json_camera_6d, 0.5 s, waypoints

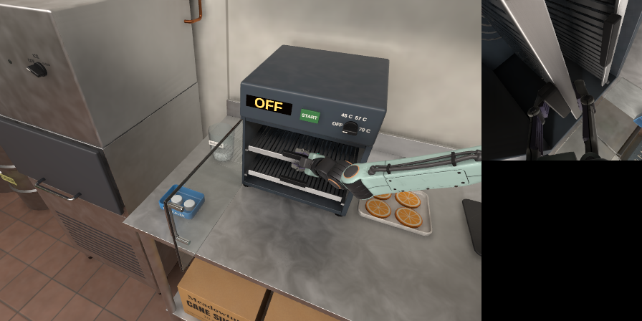R 159 -4 748, -25 -17 95, -25 96 11, 30. Camera 642, 1 -78 -63
{"arm": {"position": [0.159, -0.004, 0.748], "rotation": [0.938, 0.209, 0.278, -0.246, 0.963, 0.106], "gripper": 0.030}}

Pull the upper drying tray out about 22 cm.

{"arm": {"position": [0.098, 0.080, 0.643], "rotation": [0.937, 0.204, 0.283, -0.245, 0.962, 0.117], "gripper": 0.021}}
